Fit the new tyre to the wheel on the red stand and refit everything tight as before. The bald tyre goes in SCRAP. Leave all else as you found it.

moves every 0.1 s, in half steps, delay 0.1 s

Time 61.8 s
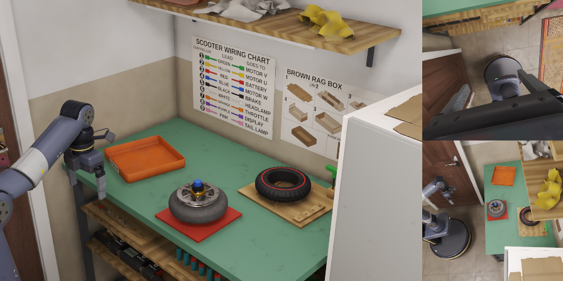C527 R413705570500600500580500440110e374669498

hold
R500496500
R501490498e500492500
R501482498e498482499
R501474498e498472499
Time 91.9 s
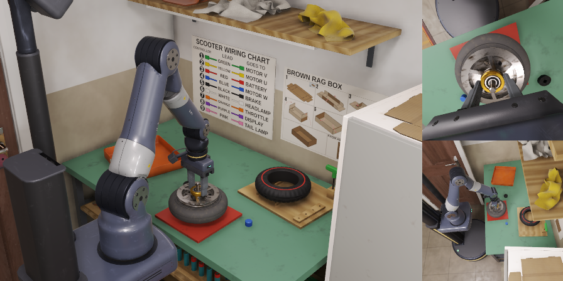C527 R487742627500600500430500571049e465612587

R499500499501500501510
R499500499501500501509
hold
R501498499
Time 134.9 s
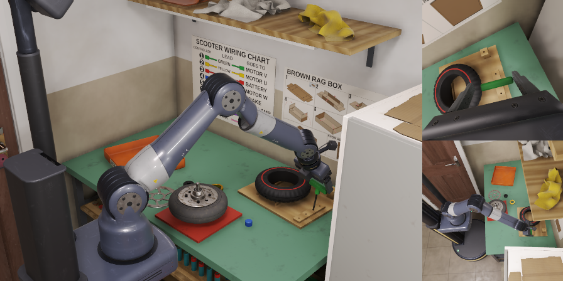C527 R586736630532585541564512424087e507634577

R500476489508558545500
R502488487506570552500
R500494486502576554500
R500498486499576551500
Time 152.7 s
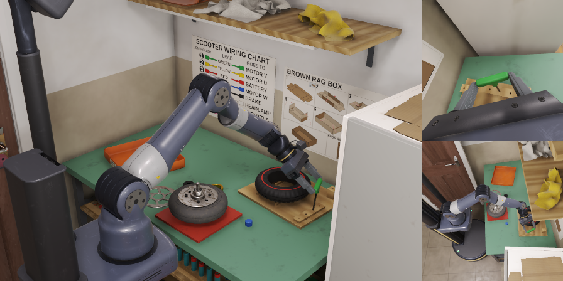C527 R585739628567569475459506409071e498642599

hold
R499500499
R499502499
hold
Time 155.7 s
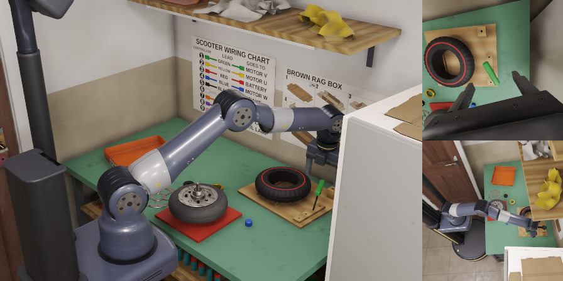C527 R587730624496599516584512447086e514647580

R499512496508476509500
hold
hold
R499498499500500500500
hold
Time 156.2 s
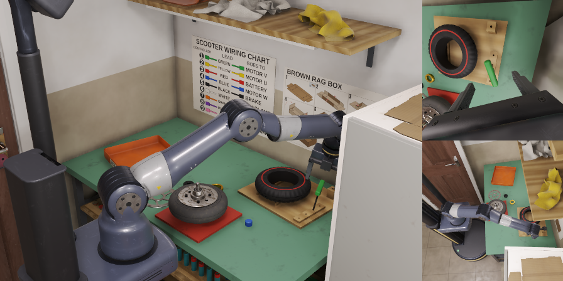C527 R587733624488597520590519461086e519654579

hold
R499510507496498499460
R498524516490498498460
R496538516493498499460
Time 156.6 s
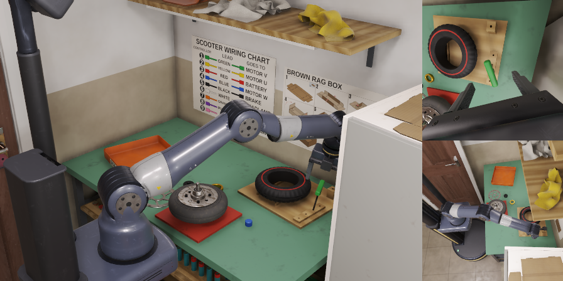C527 R588733624488598519591518462085e519655580

R494542508496500499460
R493538504
R494534506500500500500
R497524503
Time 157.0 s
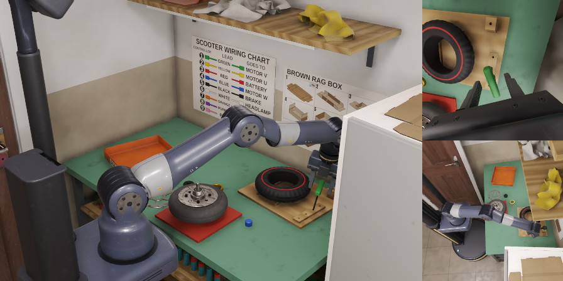C527 R587742627489598515591516461049e520660583

R499512501
R497504500
hold
hold
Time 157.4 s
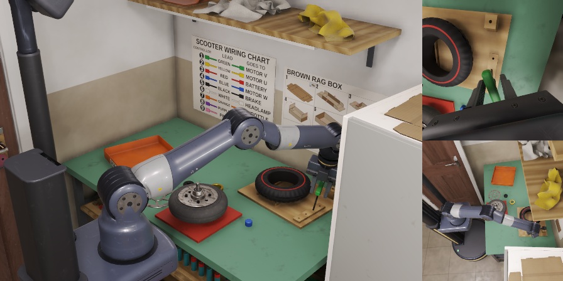C527 R586746627489598515591516462036e520662583

R499498499500500500464
hold
hold
hold
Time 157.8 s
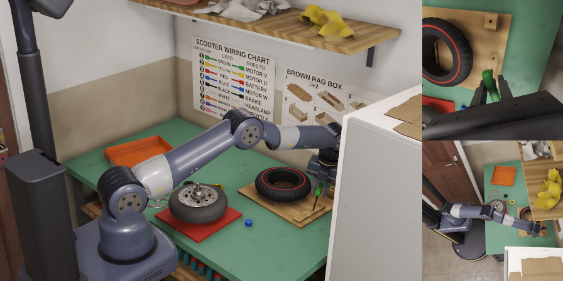C527 R586746627489598515591516462022e520662583

hold
hold
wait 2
R500494497
R500490497
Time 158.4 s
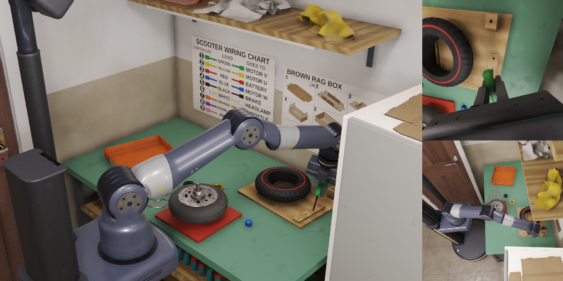C527 R586746627488598515591517462016e520662583

R501484496
R500478497497500497500
R490472510483500486500
R480466522472500477500
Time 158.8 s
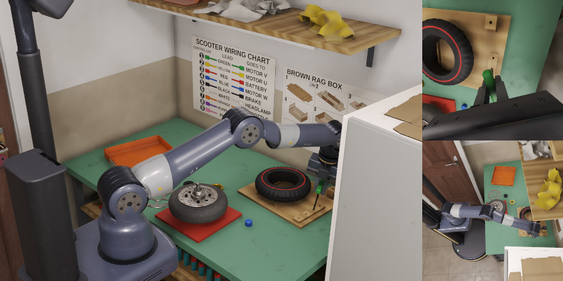C527 R587743627489598514591516461016e520661583

R483466520478500483500
R491472506
R499484499
R499492499
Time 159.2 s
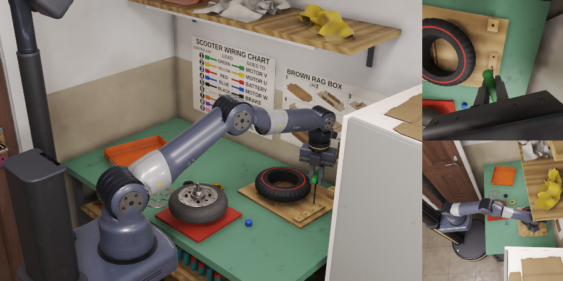C527 R584737630500600500592500460015e514654588

hold
hold
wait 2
R497500500
hold
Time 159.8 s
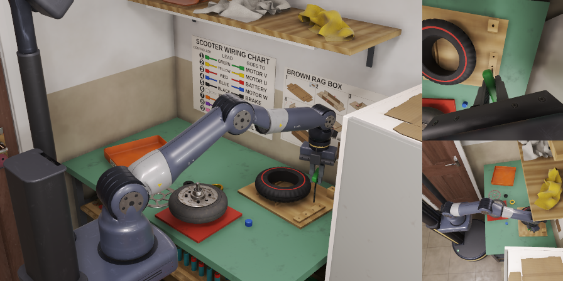C527 R584736630500600500592500460015e514654588

hold
hold
R482496498500516500500
R460494497500538500500
R435486496500562500500
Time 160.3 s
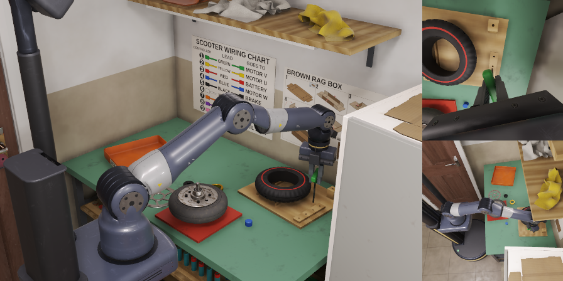C527 R583736630500600500590500456015e513652588

R414482495500582500500
R400480497500594500500
R394478495501602501500
R393476496501604501500
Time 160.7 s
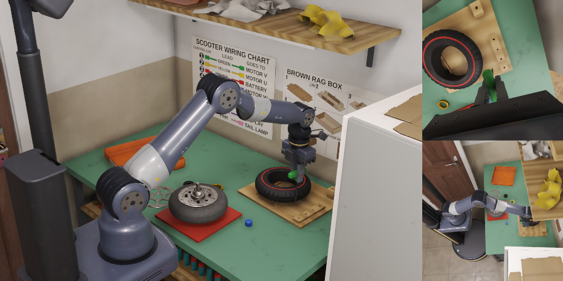C527 R565733630501600500551500414015e502635587

R394474495501606501500
R394474495501606501500
R391474495501606501500
R388474495500608503500
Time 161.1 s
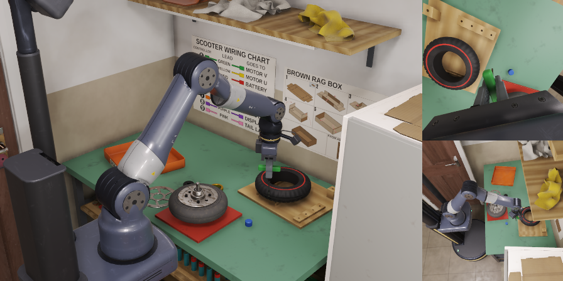C527 R542728629501600500475501403015e488621584

R394476495500606503500
R393476496501608501500
R394478495500604500500
R398480493500600500500
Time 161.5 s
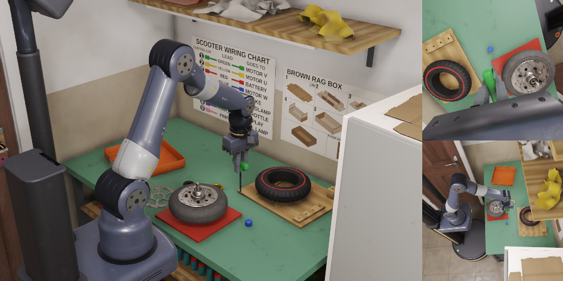C527 R519723628501600500413500451015e473611579

R408482495501590501500
R432488496501568501500
R455492497501548501500
R476496498500526503500
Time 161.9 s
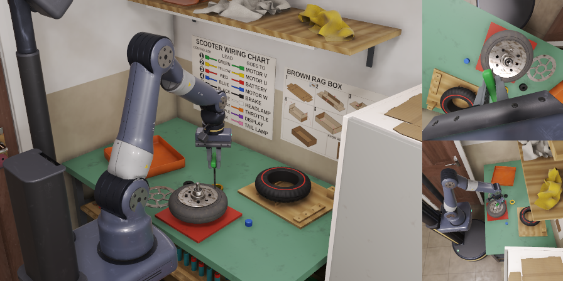C527 R499719628501600500401501513015e462606574

hold
R501500499500500500500
hold
hold
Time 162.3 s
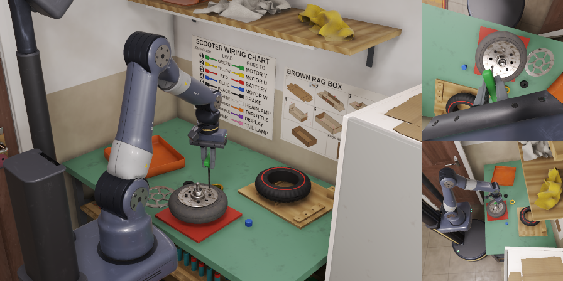C527 R496719627500600500403500524015e460605573

hold
hold
hold
R501500499
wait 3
R500510500500498500500
R500522500500496500500
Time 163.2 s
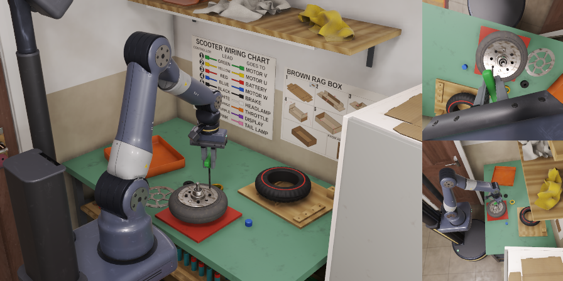C527 R497719627500600500403500524015e460605573

R500526500
R501522499
R500518497
R500516497
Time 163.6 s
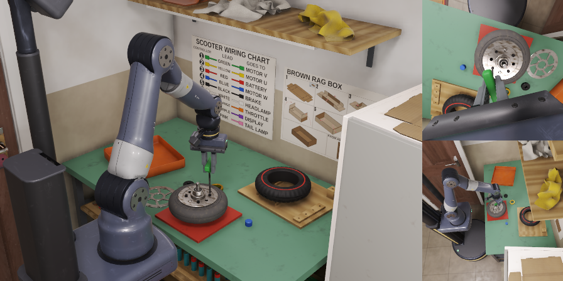C527 R497724628500600500403500522015e462607576

hold
hold
R499504499
R499498499
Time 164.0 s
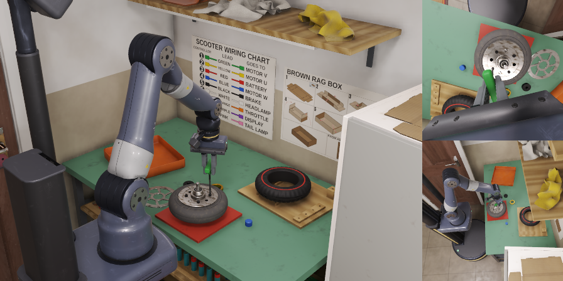C527 R497725628501600500403501522015e463607577

R499498499
R499498499
R499498499
R499500499
R499504499
R501508499
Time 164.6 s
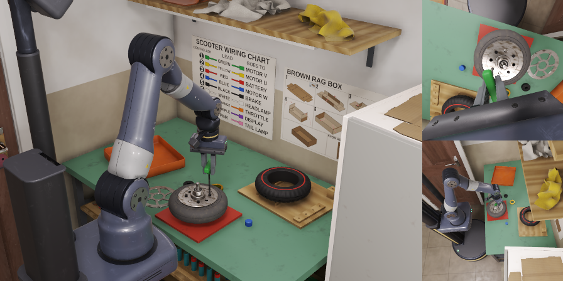C527 R496725628500600500403500522015e462607577

R500506497
R500502497
hold
hold
R500504497
R500506497
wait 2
R500504497500452500500
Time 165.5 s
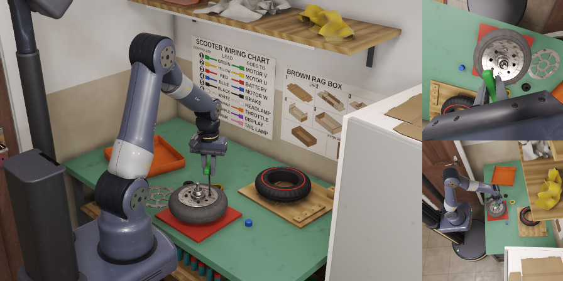C527 R496726628500600500403500522015e463607577

R501502499500404500500
R501502499499384499500
R500502500499382499500
R500502497500382500500
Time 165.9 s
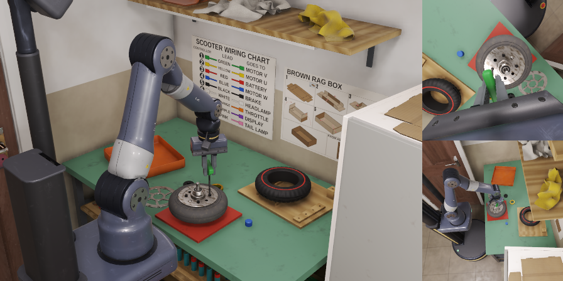C527 R497726628500600500406500467015e463607577

R500502497500384500500
R500502497500384500500
R499502499499382499500
R499502499499382499500
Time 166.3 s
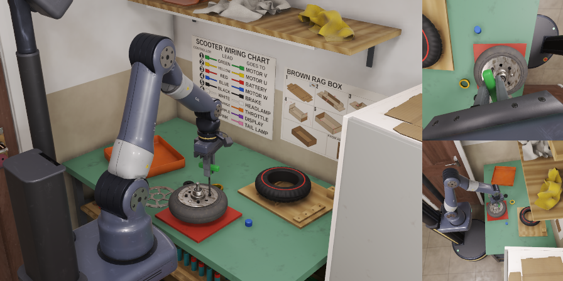C527 R496726628500600500464500407015e463607577

R500502497500382500500
R501502499499380501500
R501502499500382500500
R499502499499384499500
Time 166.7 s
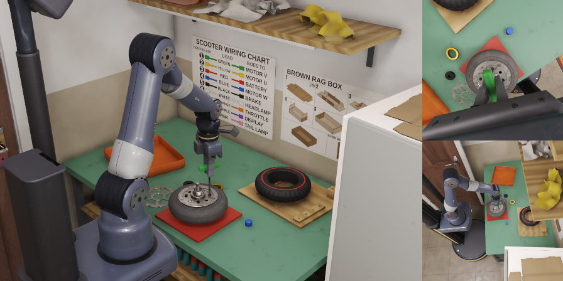C527 R497726628500600500549500413015e463607577

R499502499500382500500
R501502499500384500500
R501502499500382500500
R500502500499384499500
